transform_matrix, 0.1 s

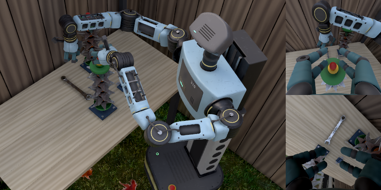R 534 -428 246, 0 0 -100, -44 -90 0, 28, tips 19 -22 109, 19 22 109, -19 22 109, -19 -22 109. L 442 -266 420, 23 -83 -50, -96 -27 0, 28, tips 19 22 131, 19 -22 131, -19 -23 132, -19 23 131. Base. Camera 656 730 1429, -25 -56 -79, -94 34 5
right matrix: 0.898 -0.440 -0.002 0.534 -0.440 -0.898 0.000 -0.428 -0.002 0.001 -1.000 0.246; gripper: 0.028; thumb: 0.019 -0.022 0.109; index: 0.019 0.022 0.109; middle: -0.019 0.022 0.109; ring: -0.019 -0.022 0.109
left matrix: 0.134 -0.963 0.234 0.442 -0.484 -0.269 -0.833 -0.266 0.865 -0.002 -0.502 0.420; gripper: 0.028; thumb: 0.019 0.022 0.131; index: 0.019 -0.022 0.131; middle: -0.019 -0.023 0.132; ring: -0.019 0.023 0.131
base: 0.000 0.000 0.000

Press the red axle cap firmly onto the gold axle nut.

right thumb: 0.019 -0.023 0.109; index: 0.019 0.023 0.109
left matrix: 0.134 -0.963 0.234 0.443 -0.484 -0.269 -0.832 -0.266 0.865 -0.002 -0.502 0.412; index: 0.019 -0.023 0.131; ring: -0.019 0.022 0.131
